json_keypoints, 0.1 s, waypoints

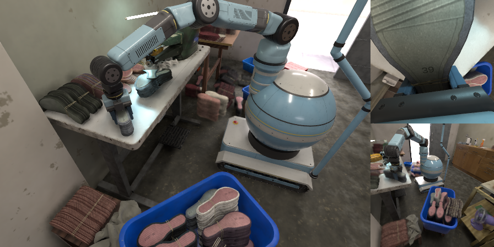R 705 704 790, -2 -7 -100, -72 -69 6, 53. Camera 257 1204 1336, 24 -69 -68, -94 -34 1
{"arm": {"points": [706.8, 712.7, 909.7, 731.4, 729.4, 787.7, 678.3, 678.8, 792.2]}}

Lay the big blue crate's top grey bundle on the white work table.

{"arm": {"points": [706.1, 713.6, 909.2, 737.4, 733.7, 786.8, 673.5, 672.9, 792.4]}}
